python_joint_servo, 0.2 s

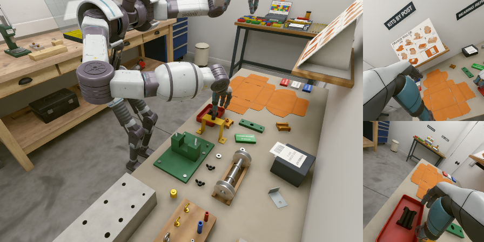R joints 99 53 -85 99 104 -54 -38, 703 -163 69, -2 1 -100, 25 97 1, 65, tips 21 16 153, 34 101 155, 9 101 154. L joints 110 43 -48 115 68 -112 57, 658 164 463, 0 0 -100, -100 0 0, 119, tips 22 14 152, 30 -130 154, 6 -130 154. Torso joints 480. Base. Camera 876 -1007 656, -32 71 -63, 91 42 0
right.servo_j([1.734, 0.925, -1.492, 1.720, 1.818, -0.948, -0.662])
right.gripper.move(0.065)
right.move_thumb(0.021, 0.016, 0.153)
right.move_index(0.034, 0.101, 0.155)
right.move_middle(0.009, 0.101, 0.154)
left.servo_j([1.920, 0.744, -0.837, 2.000, 1.186, -1.947, 0.996])
left.gripper.move(0.119)
left.move_thumb(0.022, 0.014, 0.152)
left.move_index(0.030, -0.130, 0.154)
left.move_middle(0.006, -0.130, 0.154)
torso.move(0.480)
base.move(0.000, 0.000, 0.000)

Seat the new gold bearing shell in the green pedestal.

right.servo_j([1.759, 0.857, -1.509, 1.611, 1.778, -0.904, -0.563])
right.gripper.move(0.067)
right.move_thumb(0.021, 0.014, 0.153)
right.move_index(0.034, 0.102, 0.155)
right.move_middle(0.009, 0.102, 0.154)
left.servo_j([1.918, 0.745, -0.837, 2.000, 1.186, -1.945, 0.997])
